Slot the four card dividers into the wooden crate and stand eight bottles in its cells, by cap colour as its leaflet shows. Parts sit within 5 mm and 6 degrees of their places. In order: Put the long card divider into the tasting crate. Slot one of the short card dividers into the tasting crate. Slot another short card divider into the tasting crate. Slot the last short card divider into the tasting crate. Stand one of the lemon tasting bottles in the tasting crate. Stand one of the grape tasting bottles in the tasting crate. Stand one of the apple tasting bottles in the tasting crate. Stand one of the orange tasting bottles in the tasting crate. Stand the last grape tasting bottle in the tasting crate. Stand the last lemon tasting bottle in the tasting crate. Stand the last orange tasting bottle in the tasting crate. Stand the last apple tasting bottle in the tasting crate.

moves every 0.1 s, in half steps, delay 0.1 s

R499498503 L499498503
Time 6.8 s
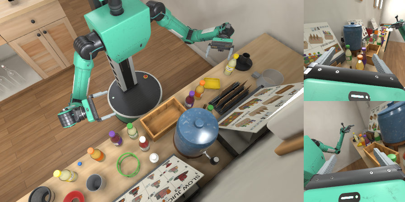C561 R439692355591507541538530412110e361758388 L582692425461507408411521540110e561748532

R499494503 L498494501
R498482501e502484499 L498482501e501484497
R498468501e502466499 L498466501e499468498
R499454503e499454498 L499452503e502454499
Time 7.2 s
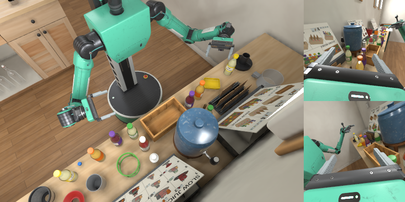C561 R439689355591507541538530412110e361754388 L582688425461507408411521540110e561745532

R499444503e499452492 L499444503e506452498
R499446503e502452493 L499448503e505454496
R498452501e501456497 L498452501e501456497
R498458501e501458502 L498458501e499458498
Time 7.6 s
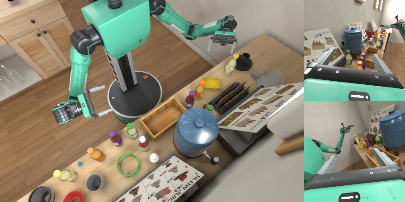C561 R439678355591507541538530412110e361744387 L582678425461508408411521540110e562735532

R499456503e500456500 L499456503e500456500
R499456503e500456500 L499456503e500456500
R499456503e502456499 L499454503e501456497
R498460501e501458502 L499458503e499458498
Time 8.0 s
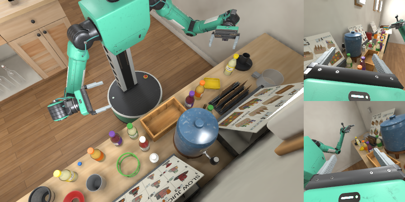C561 R439669355591507541538530412110e361735387 L582669425461508408411521540110e562726532

R498470501e503464508 L499468503e494464500
R499484503e503478508 L498484501e494480500
R499494503
hold
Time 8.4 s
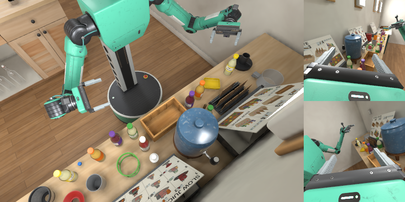C561 R439666355591507541538530412110e361731388 L582665425461507408411521540110e560721532

hold
L499496503
hold
R501498502
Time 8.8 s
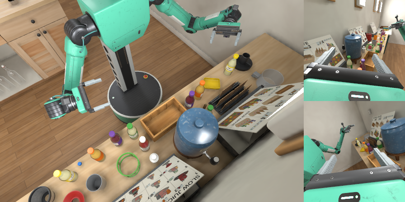C561 R439666355591507541538530412110e361731388 L582665425461507408411521540110e561721532

R506498500501500502500
R518496496503500508500
R527496493502502512500
R537498489503504516500
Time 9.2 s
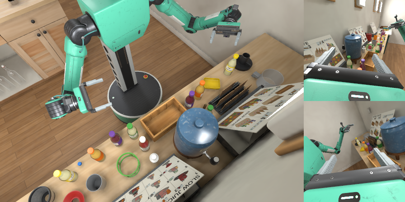C561 R443665354590511541536532413110e361728385 L582665425461507408411521540110e561721532

R543500485504504518500e487466458
R549502483503506522500e483456451
R552506480503510527500e483448446
R555512477502514531500e483440445
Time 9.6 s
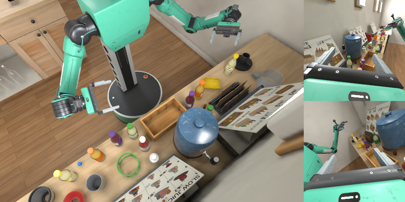C561 R453666350589524538527540412110e358720375 L582665425461507408411521540110e561721532

R555520470503518533500e478432444
R551526465501522534500e475426445
R544532457499526534500e472418449
R532538446497530535500e467410454
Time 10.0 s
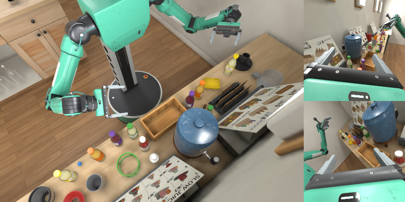C561 R464672343585545526503544411110e353705364 L582665425461507408411521540110e561722532

R518544437495536534500e463406462
R502550427493540534500e457402468
R482552417492544530500e454400478
R462552409489546529500e452402489
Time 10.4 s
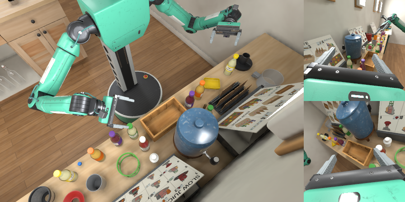C561 R466682328576565501469538413110e344685357 L582665425461507408411521540110e561722532

R441550404488548525500e451406500
R420544399487548524500e448410510
R401540399486548520500e447416518
R388534403484548516500e446422527
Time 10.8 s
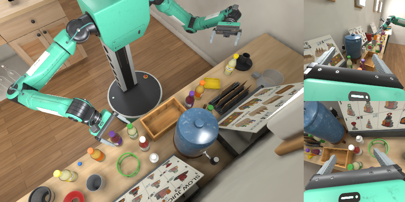C561 R451692307559576472436522426110e334666359 L582665425461507408411521540110e561721533

R376532412486546513500e450430532
R367526421485542512500e451440540
R363522433486540509500e452450544
R365520445488538508500e456458545
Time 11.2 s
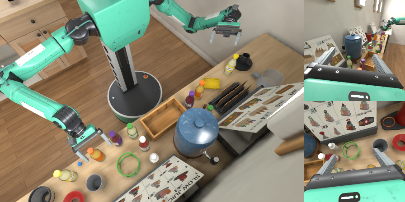C561 R424698290541576449415510448110e322652368 L582665425461507408411521540110e561721532

R370518456489534506500e462464543
R379514468491530503500e465474544 Le503502497
R391514479492526503500e469482538
R404510485494522502500e476486534
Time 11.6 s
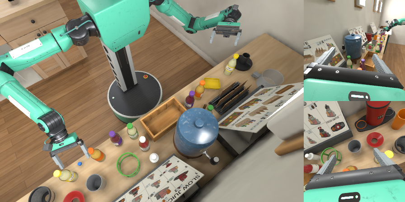C561 R399702282526573437406505467110e315646377 L582665425461508408411521540110e561722532

R419512492496518501500e479486531
R437510496496512501500e483492525
R457504498496508501500e489500517
R477500500498506501500e494500508
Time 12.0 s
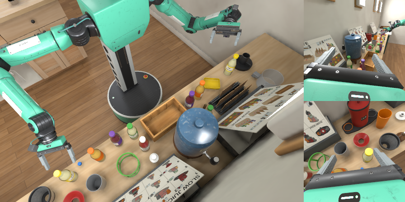C561 R385704281519571433403503476110e311644383 L581665425461508408411521540110e561721532

hold
hold
R501498504
hold
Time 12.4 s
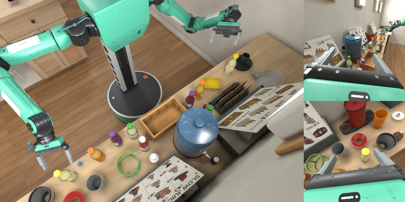C561 R384704280518571432403503478110e311644383 L582665425461508408411521540110e561721532

hold
hold
R499496504
hold
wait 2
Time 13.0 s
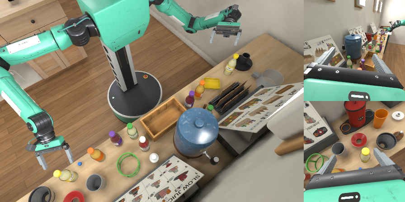C561 R384704281518571432403503478110e310644383 L582665425461508408411521540110e561721532

L504476494506502498500
L512458485511506496500
L524480471521508493500
L530524460529512492491
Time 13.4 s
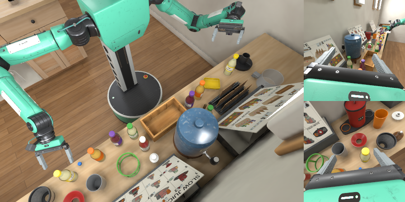C561 R384704281518571432403503478110e310644383 L584660421458516411413520545110e569714529

L535556454532514489500
L535574456532514489468
R499496503 L535586456531514487500
L537592455533514484467
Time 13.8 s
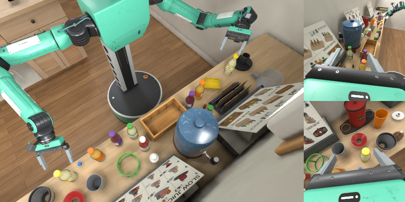C561 R384704281518571432403503478110e310644383 L592675412451539422419514557074e577705520

L537598455533514484500e518476435
L537600455532512483471e512478430
L537602453531514481500e510476426
L539600455531514479500e509470423
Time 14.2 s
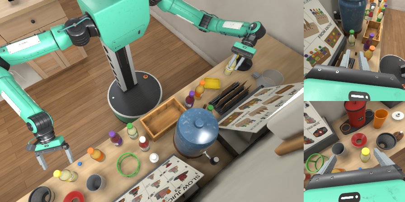C561 R384704281518571432403503478110e310644383 L600695402450561438427509568023e580699507

L540602456531514479500e505470418
L542600456529512479500e499468411
L542600456528512477500
L542596456528514476500
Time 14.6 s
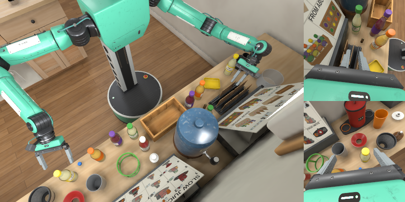C561 R384704281518571432403503478110e310644384 L609717392454578458435503576023e580693489

L536582464524512477500
L528564471517508481500
L516536486509504489500
hold
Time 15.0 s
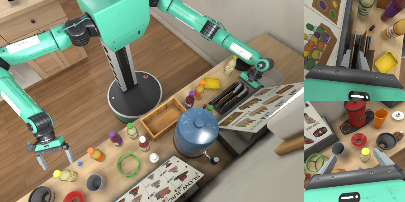C561 R384704280518571432403503478110e310643384 L615731386461588472441500581023e578686474

hold
hold
hold
hold
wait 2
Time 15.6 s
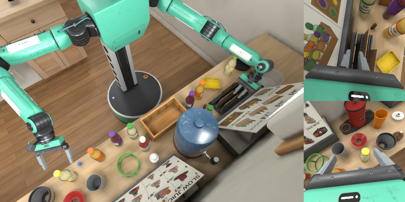C561 R384704281518571432403503478110e310643384 L615731386462588472441500580023e578686474

L499496504
hold
hold
hold
L503520508500500500497
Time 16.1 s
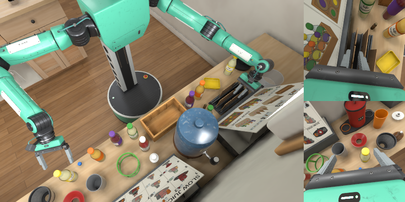C561 R384704281518571432403503478110e310643384 L615731386462588472441500580023e578686474

L506538511500498500500
L506548511500498500497
L504540505
L501524502
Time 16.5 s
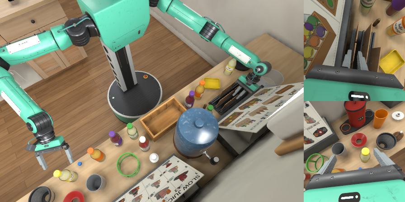C561 R384704281518571432403503478110e310644384 L616739387462588472440500580017e577688474

L499508503
hold
L499498504500500500482
hold
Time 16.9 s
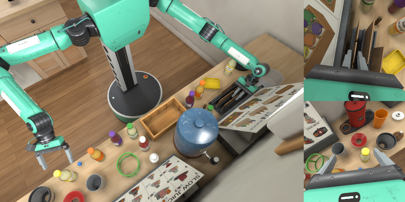C561 R384704281518571432403503478110e310643384 L616740387463588472440500580002e576689474

hold
hold
L499494503
L499474503
L499448503
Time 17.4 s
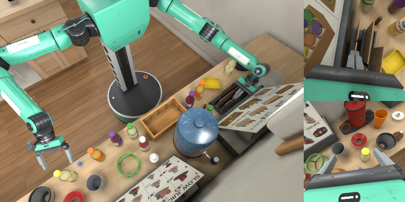C561 R384704281518571432403503478110e310644384 L616740387463588472440500580002e577688474

L499424503
L497410503
L486398503e512478504
L471394502e509484507
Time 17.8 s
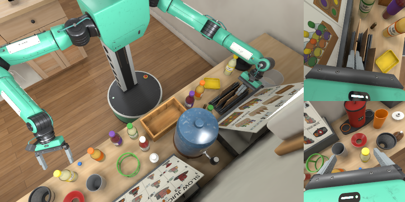C561 R384704281518571432403503478110e310644384 L615724387463588472440500580002e580684476

L454400501
L439408500
L423422499
L413432499e504500511
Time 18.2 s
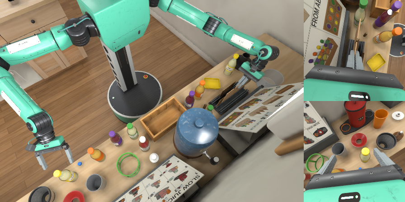C561 R384704281518571432403503478110e310644384 L605704386463589472440500580002e582683480

L403446496e506496511
L397456491
L394466488
L391474485500500500500e497496492
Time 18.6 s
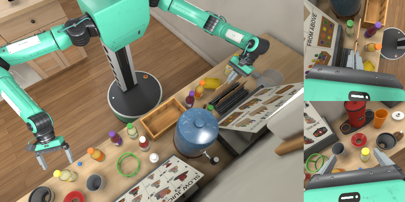C561 R384704281518571432403503478110e310644384 L585693385463589472440500580002e582683481

L392480482e497492486
L392484481
L390490477
L392492474
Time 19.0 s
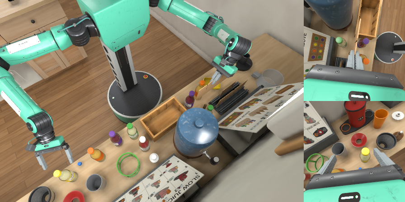C561 R384704281518571432403503478110e310644384 L562690380464589472440500580002e580683477

L395494471
L396494468
L395494465
L396494462500500500500
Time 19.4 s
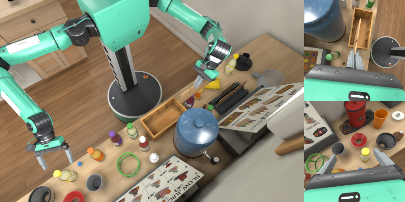C561 R384704281518571432403503478110e310644384 L540689373464589473440500580002e575684467

L397494460e455502433
L399498459e451502432
L402510456e448504436
L408522456499500498500e446506443
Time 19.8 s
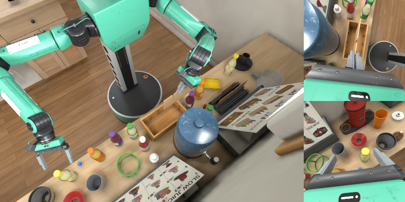C561 R384704281518571432403503478110e310644384 L519689364464589473440500580002e565685453

L419546461
L433566466
L454586476
L471592485
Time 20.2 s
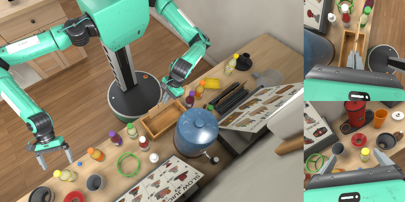C561 R383704281518571432403503478110e310643384 L503700355465590474440500580002e556690447

L485582494
L494558500
L499530503
hold
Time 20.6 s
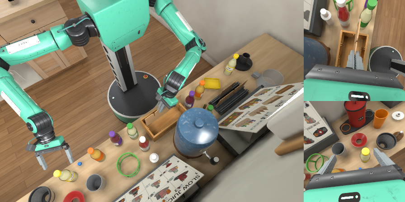C561 R384704281518571432403503477110e310643384 L500716353465590473440500580002e554696449

hold
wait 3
L503498503
hold
hold
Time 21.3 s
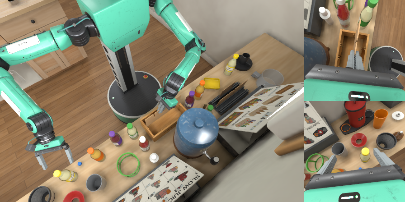C561 R384704281518571432403503478110e310643384 L500716353465590473440500580002e554696449

hold
L504500505
L508506506
L508510504
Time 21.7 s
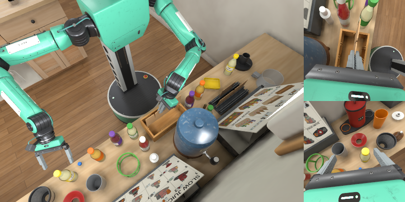C561 R384704281518571432403503478110e310643384 L501717353465590473440500580002e555696450

L503514503
L501514502
L499512503501500497500
L499510503
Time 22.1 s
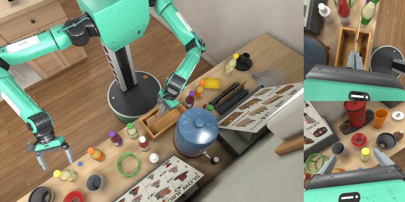C561 R384704281518571432403503477110e310643384 L502720353465590474440500580002e554697450

L496508501500500500500
L499508503
L501508502e492512501
L501512504
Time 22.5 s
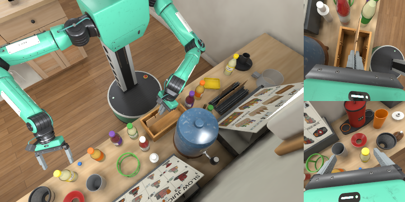C561 R384704281518571432403503478110e310643384 L501722353465590474440500580002e554698450

L501512504498500501500
L501506504
hold
hold
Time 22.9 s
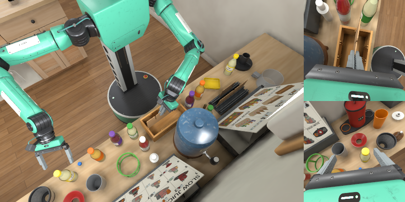C561 R384704281518571432403503478110e310644384 L502724353465590473440500580002e553700451

L501514504499500503500
L504532505498500505500
L504546505
L501548504
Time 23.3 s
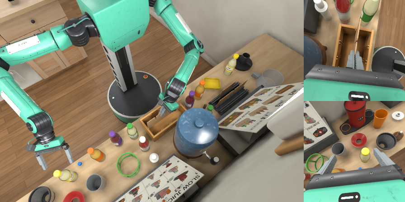C561 R384704281518571432403503478110e310644384 L502730353463589472440500580002e553703454

L501548502
L501546502
L501534504
L499524504
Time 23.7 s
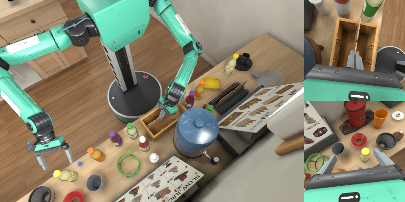C561 R384704281518571432403503478110e310644384 L502740353463589472440500580002e552706455

hold
L501502502
hold
hold
L501500502500500500520
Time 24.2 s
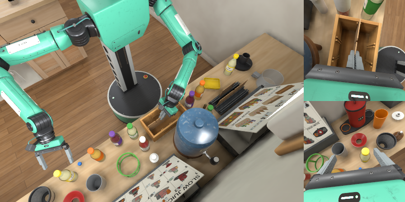C561 R384704281518571432403503478110e310644384 L502741353463589472440500580002e552707456

hold
hold
hold
L501480504498498501500
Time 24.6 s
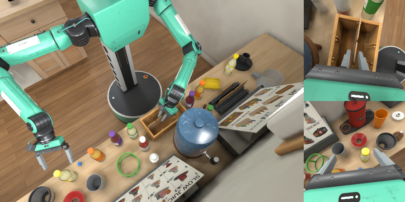C561 R384704281518571432403503477110e310644384 L502742353463589473440500580022e551707455

L505452507498496501500
L514426510500486500500
L525414517501476502500e523482505
L533418520499466503500
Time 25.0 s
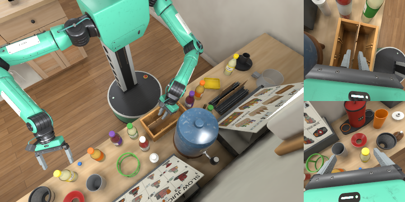C561 R384704281518571432403503477110e310644384 L504731355465589470434500575022e555703456

L538436523498462501500
L539452520498462501500
L539462520499462503500
L539468520499462503500
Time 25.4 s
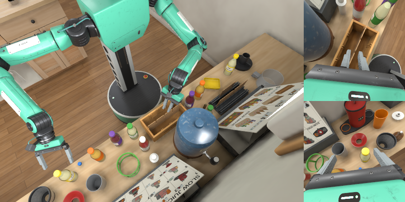C561 R384704281518571432403503478110e310644384 L512719359474588460417500555022e561702461

L540474522498462501500
L540476522498462501500
L541480522498462501500
L541482520498462501500
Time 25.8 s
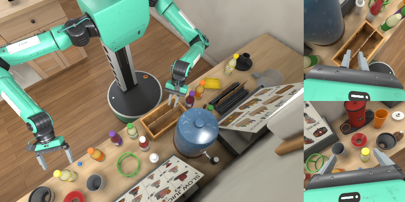C561 R384704281518571432403503477110e310644384 L520713363485587453405500530022e564702466

L543484519500462500500
L543486519498462501500
L543488519497460499500e500508511
L541490520497460499500
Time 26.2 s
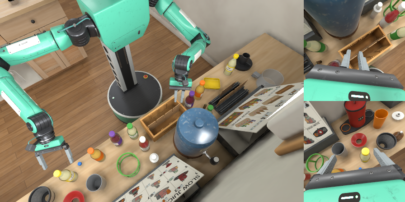C561 R384704281518571432403503477110e310644384 L528711366498587450400500503022e566703469

L541490520500462500500
L543492519500462500500
L544492517497462499500
L542494517497462499500e519480506
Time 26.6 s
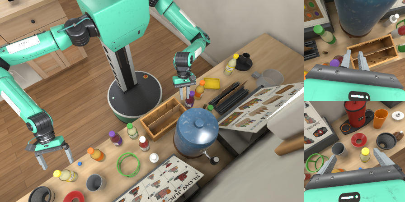C561 R384704281518571432403503477110e310644384 L537709370513586451403500475022e566704471

L542494517497462499500e525468506
L545494518499462498500e529458505
L542496517499462498500e531454504
L544498517499462498500e533446503
